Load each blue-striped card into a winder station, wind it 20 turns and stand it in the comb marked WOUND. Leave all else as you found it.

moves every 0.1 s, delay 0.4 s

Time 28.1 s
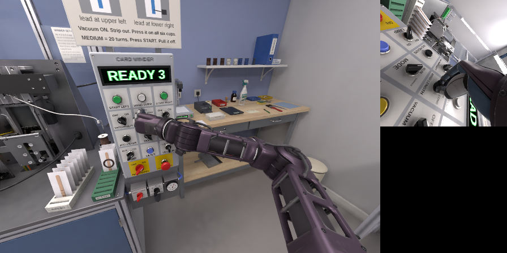C526 R460548356466499594406501466003t514532604i517548606m503546605r489541603l477542592e561561317 E480526

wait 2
Rt499509497i500493498m500499499
Rt501500500i500499500m500499500
Rt500498500i500502500m500502500r500502500l500502500
Rt500496500i500504500m500504500r500505500l500504500
R500500499t499490500i500511499m500510500r500518501l500513500
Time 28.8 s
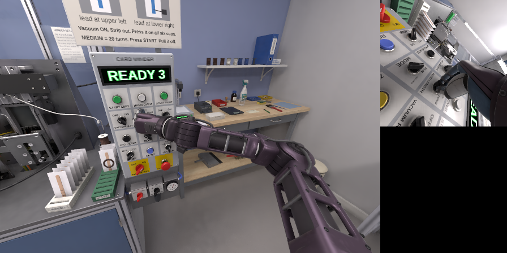C526 R460548356466500594406502466004t514531604i518549606m503546605r489541603l477542592e561560317 E480526

Rt498490500m500511500r500514500l500513500
Rt499493500i500506500r501508499
Rt499498500i500501500r500504499l500507500
Rl500505500
hold
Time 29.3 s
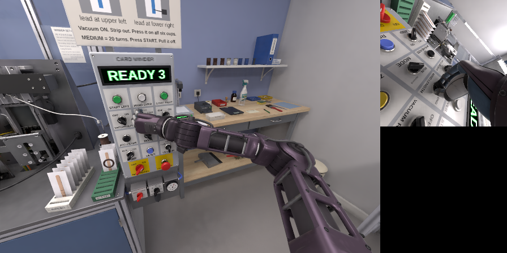C526 R460548356466500594406502466017t514524605i517556606m503553605r489552603l477551592e561560317 E480526

R501500494
R504500485
R507499478
R507499476
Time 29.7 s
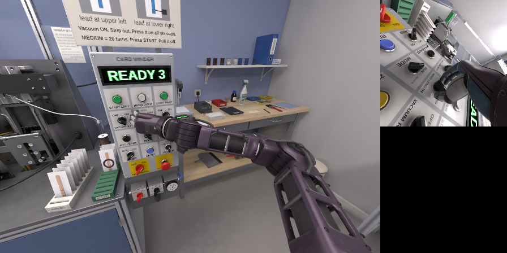C526 R460548356466500594406502466026t513520605i517559605m503559605r489559602l477560592e561560316 E480526

R505499481
hold
hold
hold
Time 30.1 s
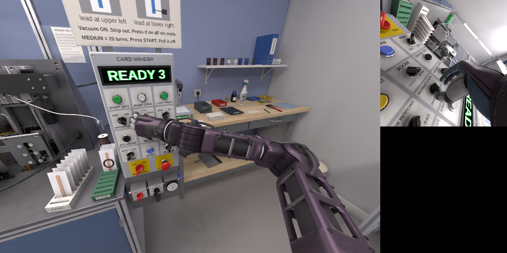C526 R463548349466500594406502466026t513520605i517559605m503559605r489559602l477561592e564561316 E480526

hold
hold
hold
hold
Rt500499500i500502500m500499500
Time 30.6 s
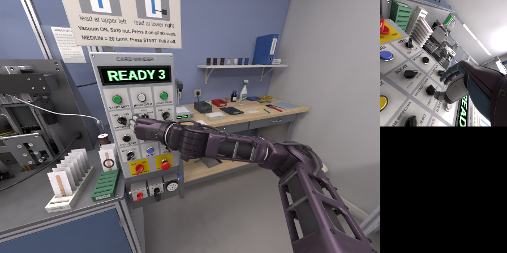C526 R463548347466500594406502466026t513520605i517559605m503559605r489559602l477561592e564561315 E480526

Rt499493501i499509501m500493497r500496498l500499499
Rt500482501i498520501m501480481r501482487l502488496
Rt500474499i496525499m501480468r502477473l505476484
Rt500477498i496520497m502488468r502481461l505475469
Rm501498479r501493468l501484467
Rm501500490r501498485
Ri500503499m500499495r500500497l500501490
Rm500499497r500500497l501501496
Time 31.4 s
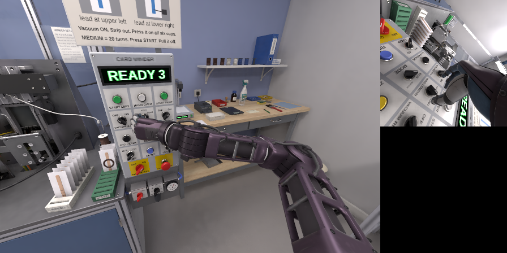C526 R463548347466500594406502466042t512504606i515578607m504540586r490541588l481548586e564561315 E480526

R499503496t501508500i500493498l501501497
R498511492t501513496i500488494
R495522487t500514490i500488491
R493532482500500501500t500514495i500492500m500500499l500500499
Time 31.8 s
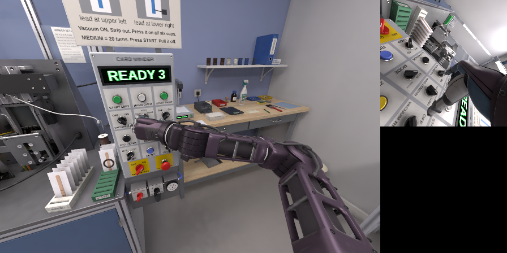C526 R463548347466500594406502466059t512490603i513587605m505537564r492533559l481532553e564561315 E480526

R492538478t500498500i500500498m500501500e495528501
R492540477500500502500t500499497i500499496m500500501e494529500
R493535480t500507498i501492499m500500499r500500499e494528499
R494528484499500501500t500499498i500501499m500499500r500501500
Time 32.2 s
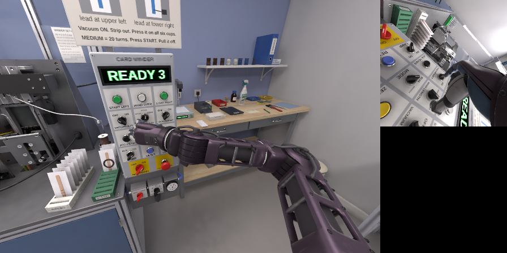C526 R462554343466500594406502466037t513505598i513574598m505536562r492533555l482533550e563567316 E480526

R496518489t500503501i500496499
R498509494t501513499i502486495m500500498r500501498l500500498
Rt500500498i500502500m500501500r500500501l500500501
Rt500507498i500495499m500500499r500500499l500500499
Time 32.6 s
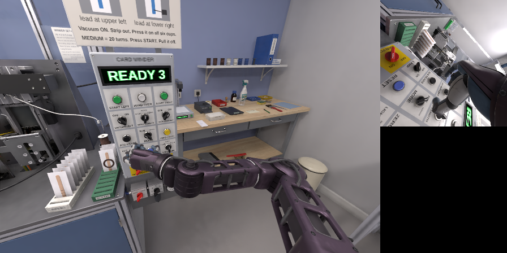C526 R460569336466499594406500466031t513509597i513569598m505537562r492533555l482533550e560578316 E480526

Rt499491497i498510499m500500501r500500501l500500501
Rm500500501
B500502500
Ri500503500 B500505500
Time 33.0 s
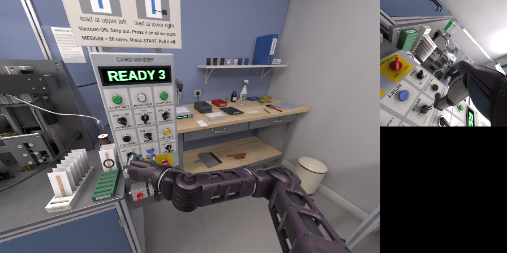C526 R459573334466500594406500466024t513514596i514565596m505537561r492534555l482533549e560580315 E480526

B501510500
B501515500
B501519500
B501522500
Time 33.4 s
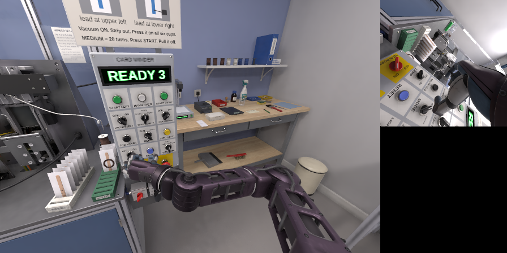C526 R459572334466500594406500466034t513507593i512572594m505537562r492534555l482533550e559580315 E480526

B502527500
B502531500
B502535500
B503539500
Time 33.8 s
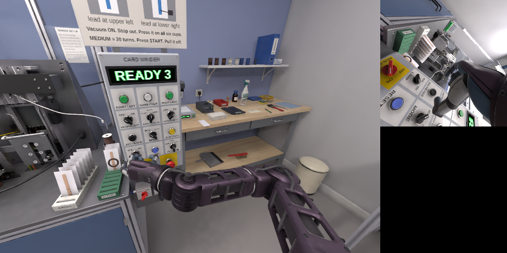C526 R459572334466500594406500466035t512507593i513572595m505537562r492534555l482533550e558580315 E480526

B503542500
B503546499
B503549499
B503553500
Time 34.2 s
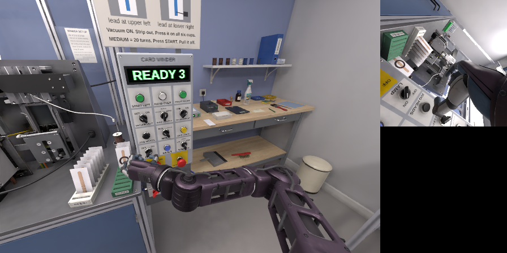C526 R459572334466500594406500466035t512507593i513572595m505537562r492534555l482533550e557580315 E480526

B503555500
B504558500
B504561500
B504563500
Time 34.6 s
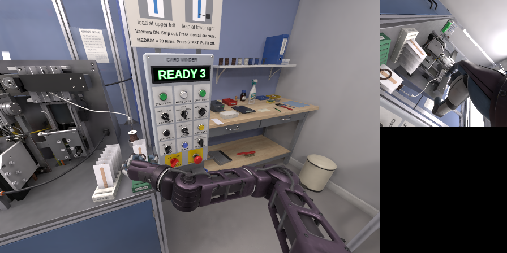C526 R459572334466500594406500466035t512507593i513572595m505537562r492534555l482533550e556580315 E480526

B504566499
B505567499
B505569500
B504571500
